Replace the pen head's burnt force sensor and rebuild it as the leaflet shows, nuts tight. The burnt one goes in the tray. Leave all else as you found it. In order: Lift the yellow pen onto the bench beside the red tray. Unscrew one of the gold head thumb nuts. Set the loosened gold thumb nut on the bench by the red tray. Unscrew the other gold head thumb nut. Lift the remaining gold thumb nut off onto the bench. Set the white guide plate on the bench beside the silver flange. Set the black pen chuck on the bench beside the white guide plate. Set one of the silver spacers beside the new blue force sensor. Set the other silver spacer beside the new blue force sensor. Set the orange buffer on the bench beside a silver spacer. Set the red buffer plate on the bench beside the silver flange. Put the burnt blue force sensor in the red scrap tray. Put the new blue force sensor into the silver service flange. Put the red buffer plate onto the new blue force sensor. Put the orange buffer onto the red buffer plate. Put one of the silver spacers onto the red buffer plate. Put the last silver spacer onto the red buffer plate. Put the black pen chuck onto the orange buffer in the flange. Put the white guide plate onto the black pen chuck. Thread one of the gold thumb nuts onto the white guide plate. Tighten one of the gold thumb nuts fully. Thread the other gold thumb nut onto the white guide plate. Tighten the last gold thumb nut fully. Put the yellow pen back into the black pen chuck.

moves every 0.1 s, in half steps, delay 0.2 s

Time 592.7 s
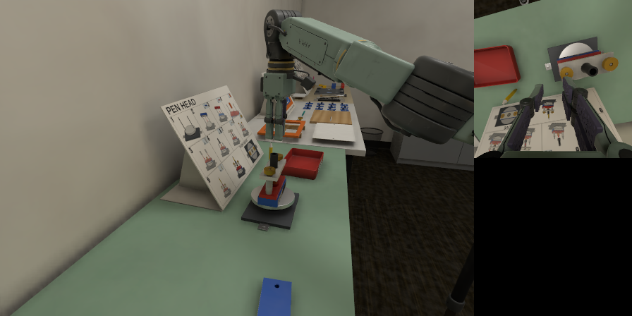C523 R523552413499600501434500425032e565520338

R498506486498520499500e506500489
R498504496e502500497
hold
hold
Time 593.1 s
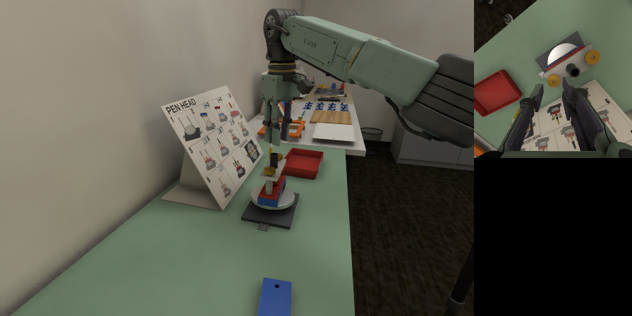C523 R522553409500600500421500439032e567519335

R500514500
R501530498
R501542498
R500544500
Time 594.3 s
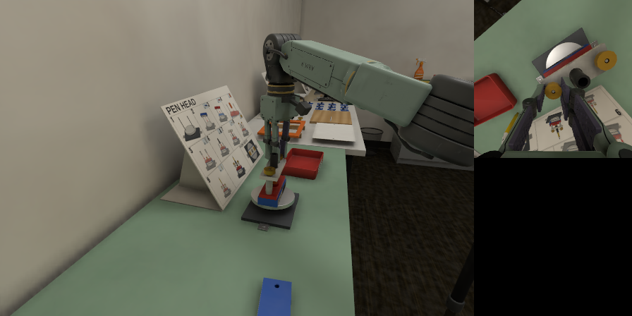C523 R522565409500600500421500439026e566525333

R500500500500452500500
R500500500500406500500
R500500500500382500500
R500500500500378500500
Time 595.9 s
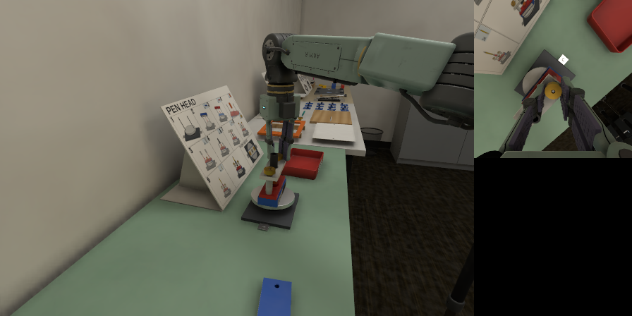C523 R522564408500600500584500554025e571513333

R500500500500380500500e501500498
R500500500500378500500e501500498
R500500500500378500500e500504497
R500500500500382500500e500504497
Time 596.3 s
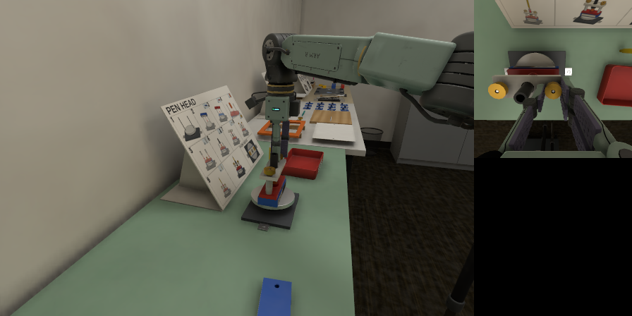C523 R522564408500600500510500599025e570513333

R500500500500380500500e503496500
R500500500500380500500e501502498
R500500500500378500500e503496500
R502500501499380502500e498504499
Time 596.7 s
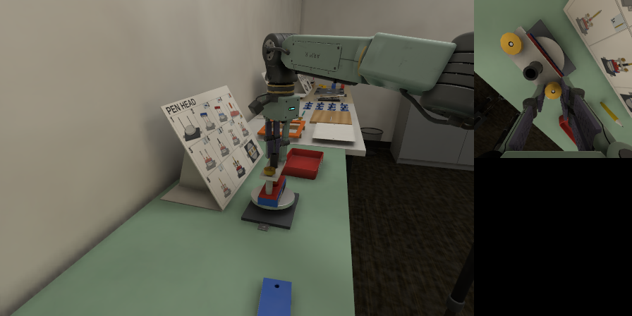C523 R522564408500600500429500571025e570513333

R502500501499378502500
R500500500500386500500e506484502
R500500500500428500500
R501500498500476500500
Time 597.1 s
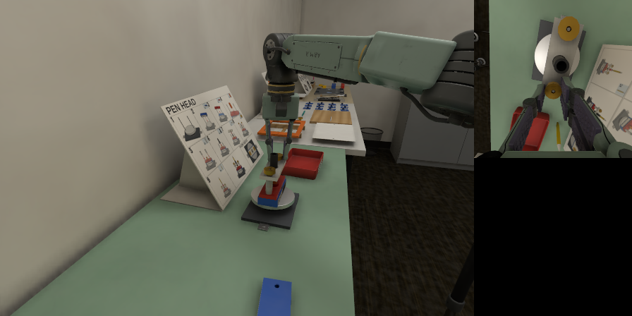C523 R522564409500600500400500490025e571512333

hold
hold
R501500498500500500510
R500500500500500500506
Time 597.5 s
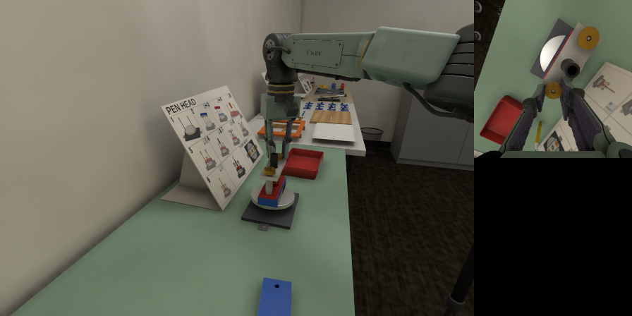C523 R522564409500600500402500480025e571511333

R500500500
hold
R500500500500510500500
R500500500500550500500
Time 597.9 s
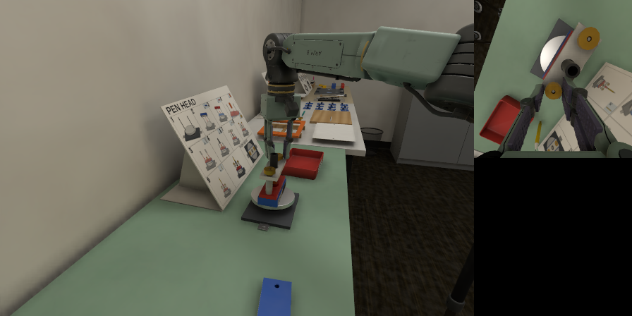C523 R522564409500600500402500479031e571511333

R500500500500594500500
R500500500500616500500
R500500500500618500500
R500500500500622500500e487536498
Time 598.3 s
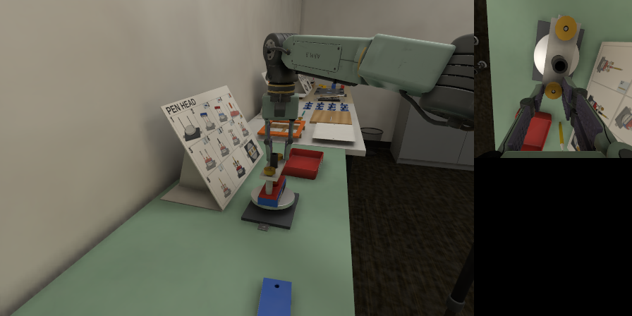C523 R522564409500600500403500526031e570514332

R498500499500618500500
R498502499500618500500
R500500500499620502500e496510502
R500500500499622502500e499496504
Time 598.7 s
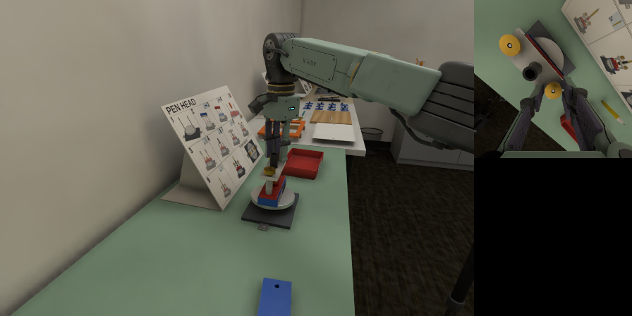C523 R522564408500600501470500596031e567522332

R500500500500620500500
R498500499500622500500e499498502
R498500499500620500500e500498500
R500500500500620500500
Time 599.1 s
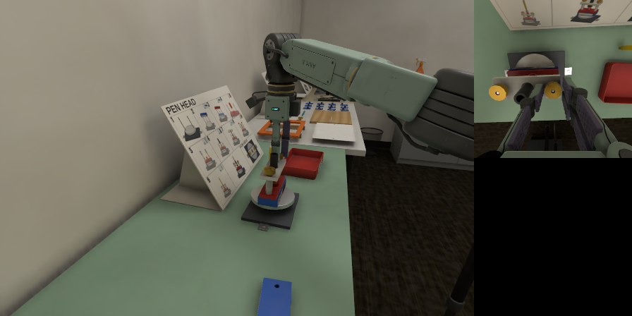C523 R522564408500600500557500582031e567523332

R499500502500620500500e500496503
R499502502500618500500
R502498501499620502500e497508500
R502500501500620500500e502492501
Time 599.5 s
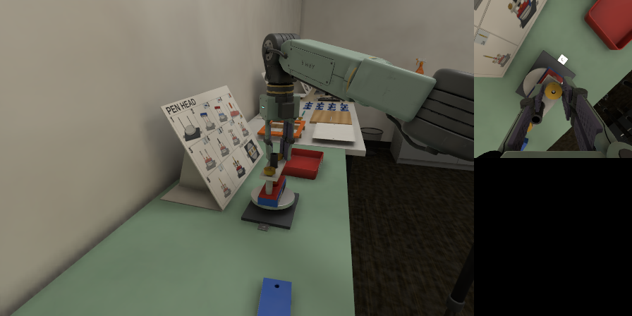C523 R522564408500600500600500507031e567523332

R500500500500622500500
R500500500500620500500e498508499
R502500501500622500500e502494501
R502500501500618500500
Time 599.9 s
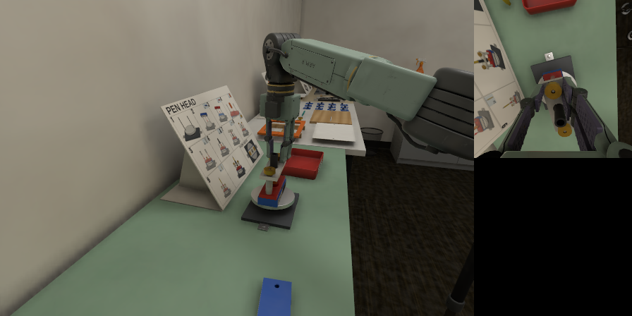C523 R522564409500600500575500434031e567523332

R500500500500610500469
R500502500500570500500
hold
hold
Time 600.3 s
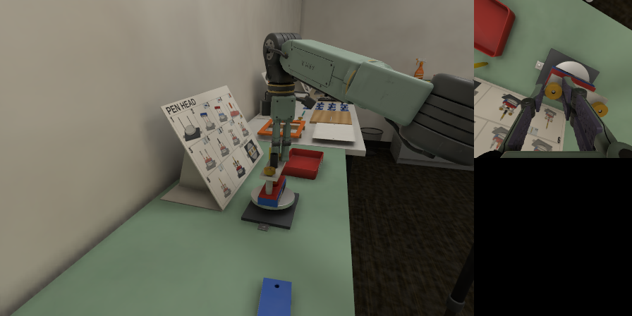C523 R522565409500600500500500400026e566525332

R500498500500500500500
hold
R500498500500492500500
R500498500500450500500
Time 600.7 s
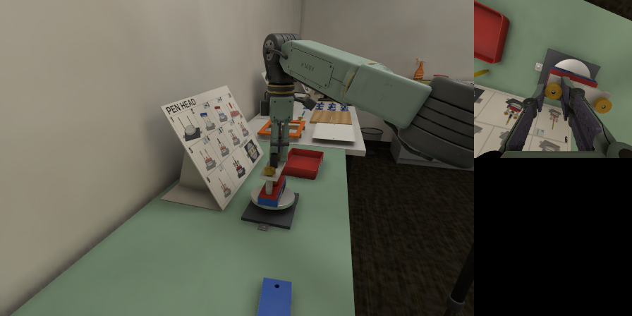C523 R522565409500600500498500400025e566525332

R500498500500406500500
R500498500500386500500
R500498500500382500500e512464501
R500498500500378500500
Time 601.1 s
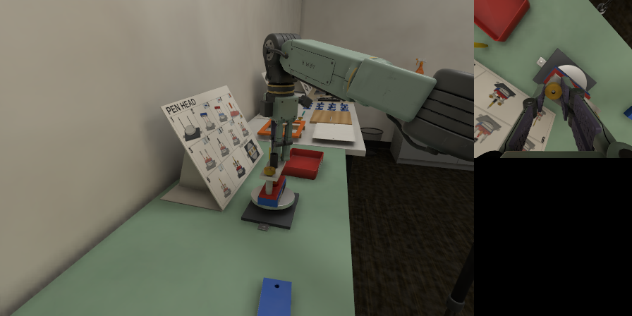C523 R522564409500600500553500415025e567521332

R500498500500380500500
R500498500500382500500
R500498500500378500500e506484502
R500498500500378500500e502494501
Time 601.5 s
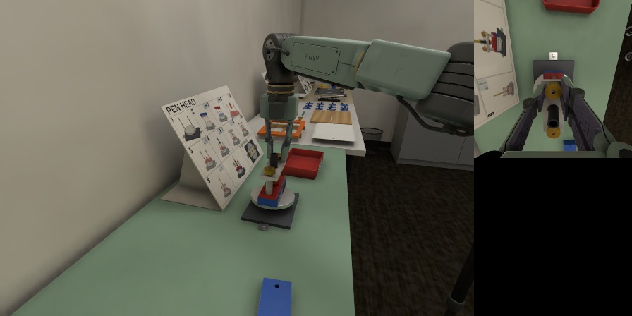C523 R522564409500600500597500478025e569516332

R501498498500380500500e500502500
R501498498500380500500e500502500
R501498498500380500500e503496500
R500498500500382500500e501498498
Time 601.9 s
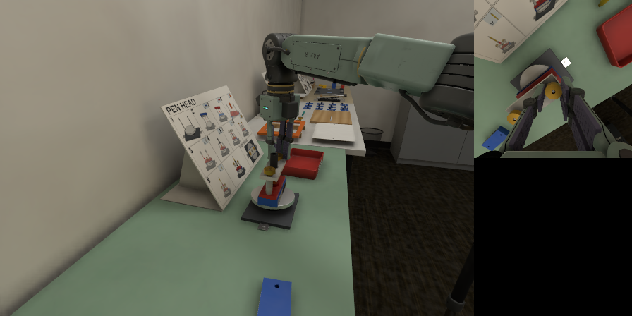C523 R522564408500600500570500571025e570514333

R500498500502380501500e503494500
R502498501502378501500e500504497
R502498501500380500500
R502498501500380500500e498504499
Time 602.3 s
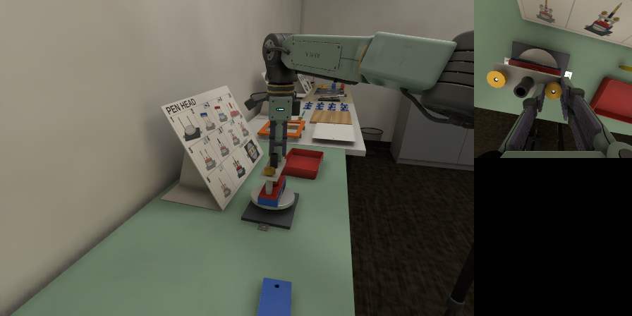C523 R522564408500600500488500599025e570513333

R502498501502378501500e500502497
R502498501502380501500e498506499
R502498501500378500500e500500500
R502498501500380500500
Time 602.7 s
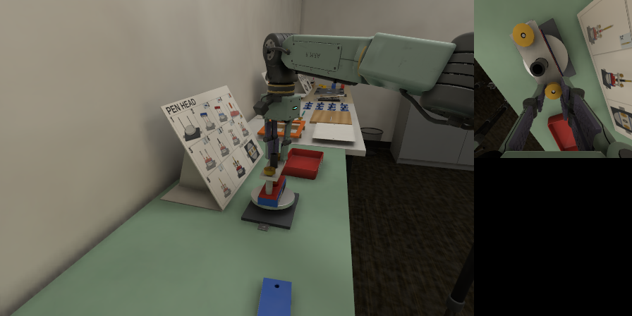C523 R522564408500600500415500553025e570513333

R502498501502390501500
R500498500500428500500
R500498500500474500500
hold
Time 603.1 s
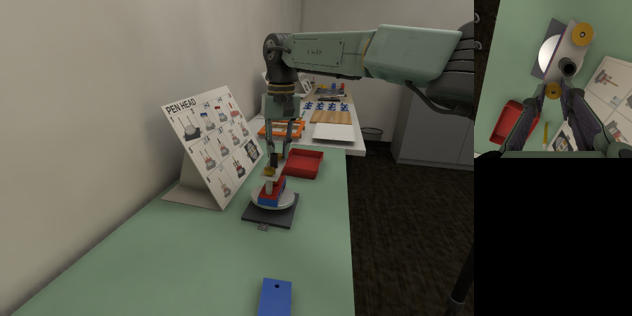C523 R522564409500600500401500485025e572510333

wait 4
R500496500
hold
hold
R500496500500500500510
R500496500500500500506
hold
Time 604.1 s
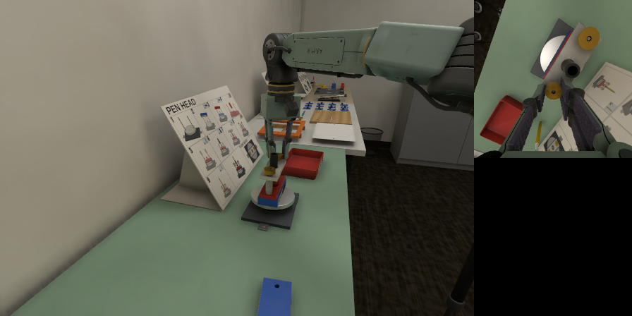C523 R522564409500600500402500480025e572509333

hold
R500502500500526500500
R501502498500574500500
R501500498500608500500e485538494
